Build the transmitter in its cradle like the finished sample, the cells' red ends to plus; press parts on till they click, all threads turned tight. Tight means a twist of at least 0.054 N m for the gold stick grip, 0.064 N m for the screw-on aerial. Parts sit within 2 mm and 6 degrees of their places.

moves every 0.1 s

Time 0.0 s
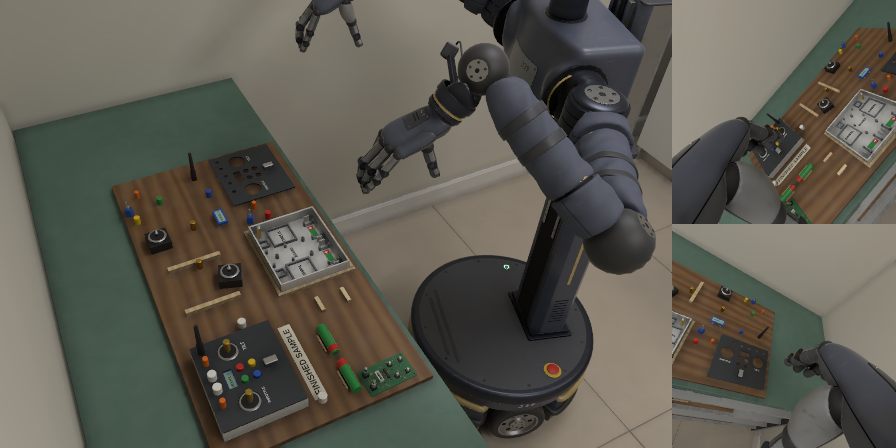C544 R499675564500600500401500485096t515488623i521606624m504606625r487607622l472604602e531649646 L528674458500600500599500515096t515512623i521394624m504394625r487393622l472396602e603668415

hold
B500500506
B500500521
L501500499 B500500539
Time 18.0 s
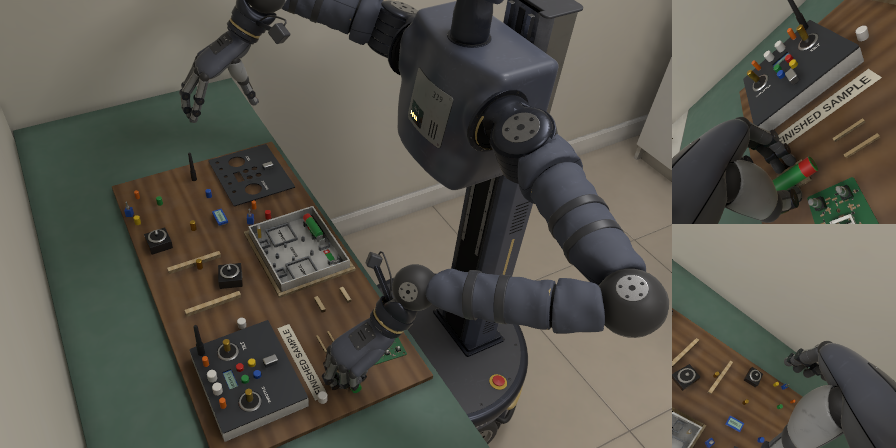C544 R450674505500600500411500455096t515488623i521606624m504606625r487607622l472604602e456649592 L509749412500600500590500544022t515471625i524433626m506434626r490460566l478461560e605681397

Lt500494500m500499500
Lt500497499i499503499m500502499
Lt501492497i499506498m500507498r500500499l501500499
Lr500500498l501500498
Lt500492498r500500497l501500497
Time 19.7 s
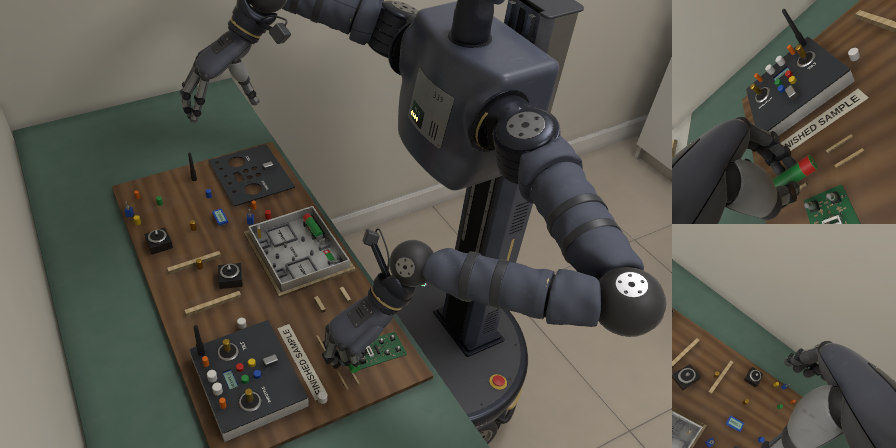C544 R451674505500600500411500455096t515488623i521606624m504606625r487607622l472604602e456649592 L509741417502600501589498545012t515465624i524437625m506437625r490458559l478459553e602679396

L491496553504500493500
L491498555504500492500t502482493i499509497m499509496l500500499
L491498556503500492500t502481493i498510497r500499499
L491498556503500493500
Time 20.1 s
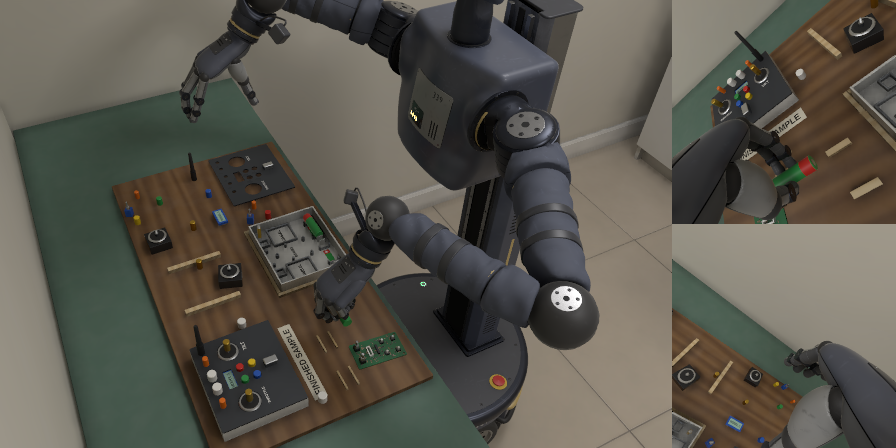C544 R450674505500600500411500455096t515488623i521606624m504606625r487607622l472604602e456649592 L505739443514599507588484545012t515464624i524438625m506437625r490458557l478459552e578685394

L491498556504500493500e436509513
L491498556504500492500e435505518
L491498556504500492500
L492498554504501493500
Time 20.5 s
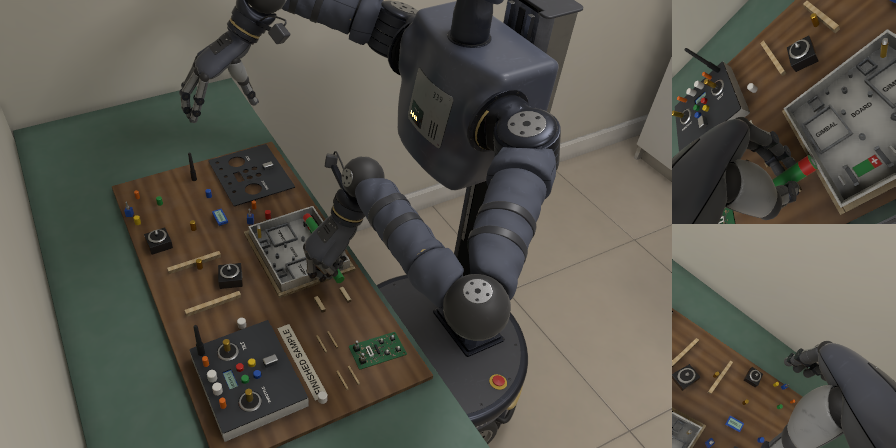C544 R450675505500600500411500455096t515488623i521606624m504606625r487607622l472604602e456649592 L501738468525596513585472544012t515464624i523438625m506438625r490457557l478459552e550689402

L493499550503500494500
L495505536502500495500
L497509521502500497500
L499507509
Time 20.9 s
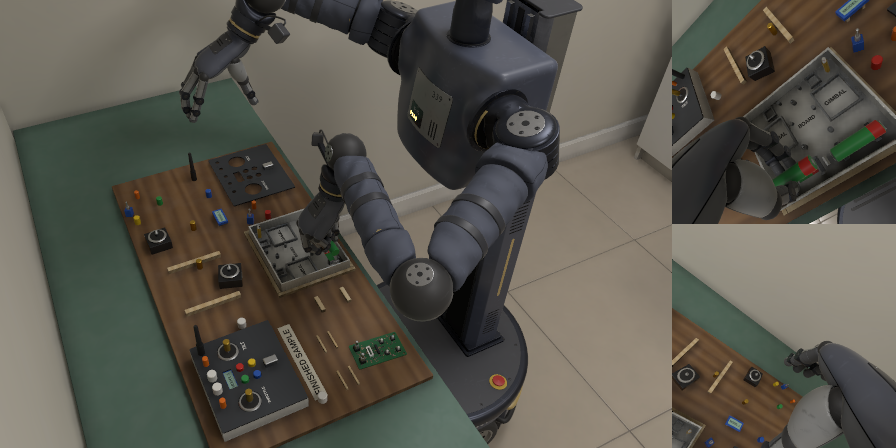C544 R450675505500600500411500455096t515488623i521606624m504606625r487607622l472604602e456649592 L498739484532593516583464543012t515464624i523438625m506438625r490457557l478459552e535693412

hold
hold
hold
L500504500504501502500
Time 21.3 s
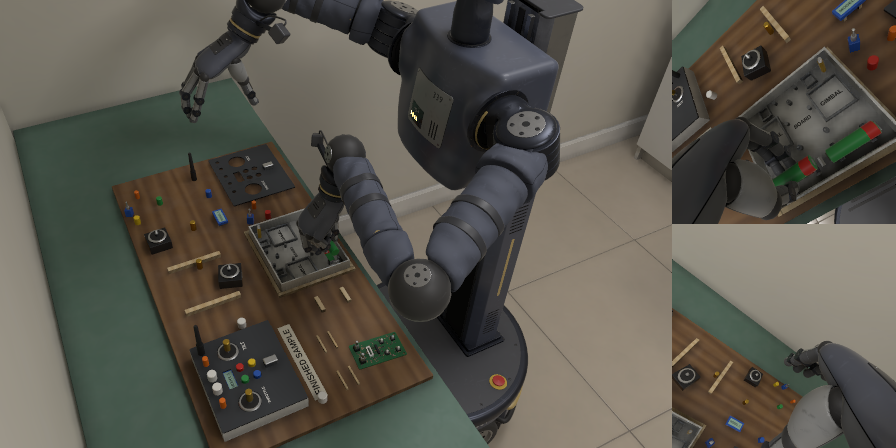C544 R450674505500600500411500455096t515488623i521606624m504606625r487607622l472604602e456649592 L499740485532593516583464542012t515464624i523438625m506438625r490457557l478459552e534693413

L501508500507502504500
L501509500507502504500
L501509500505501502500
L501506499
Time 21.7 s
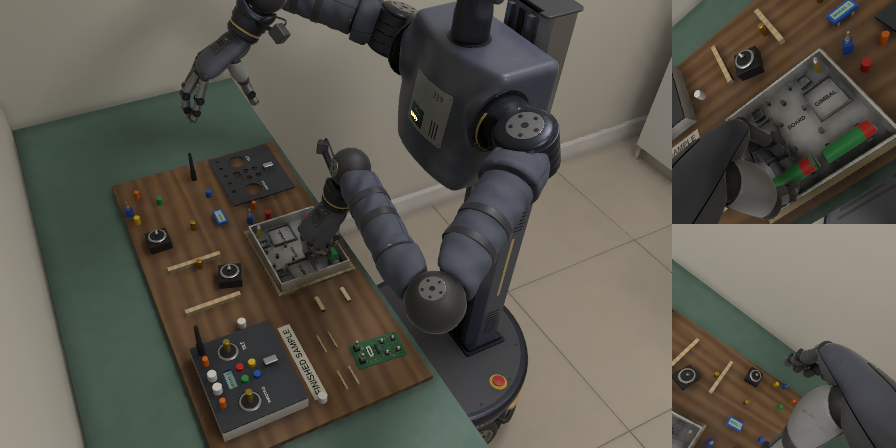C544 R450674505500600500411500455096t515488623i521606624m504606625r487607622l472604602e456649592 L499744485528593524586464537012t515464624i523438625m506438625r490457557l478459552e541697409

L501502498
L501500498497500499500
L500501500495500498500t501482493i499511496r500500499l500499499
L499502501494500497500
